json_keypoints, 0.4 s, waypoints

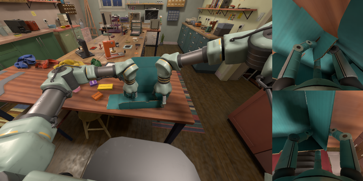R 487 -88 41, -5 -9 -99, -35 -93 10, 36, tips 0 -24 150, 26 16 147, -21 13 147. L 527 105 17, 17 1 -99, 98 -8 16, 0, tips 0 4 146, 9 -5 145, -4 -4 145. Base. Camera 104 12 470, 73 11 -68, 14 -99 0
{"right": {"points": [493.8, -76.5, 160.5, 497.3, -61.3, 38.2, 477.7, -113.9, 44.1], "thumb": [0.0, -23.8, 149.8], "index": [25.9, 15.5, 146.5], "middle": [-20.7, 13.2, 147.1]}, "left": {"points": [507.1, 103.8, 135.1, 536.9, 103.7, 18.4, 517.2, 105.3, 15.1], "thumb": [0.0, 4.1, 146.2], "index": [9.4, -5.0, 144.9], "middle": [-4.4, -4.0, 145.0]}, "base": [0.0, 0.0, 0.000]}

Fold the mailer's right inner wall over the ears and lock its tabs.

{"right": {"points": [492.9, -77.9, 156.0, 493.8, -69.8, 34.5, 479.5, -108.4, 38.9], "thumb": [0.0, -22.7, 149.8], "index": [24.2, 13.0, 146.1], "middle": [-17.2, 10.2, 146.0]}, "left": {"points": [508.5, 104.9, 122.3, 551.8, 103.6, 7.6, 501.7, 107.7, -0.1], "thumb": [0.0, -21.1, 128.3], "index": [-19.7, 11.6, 121.2], "middle": [23.0, 12.9, 120.0]}}
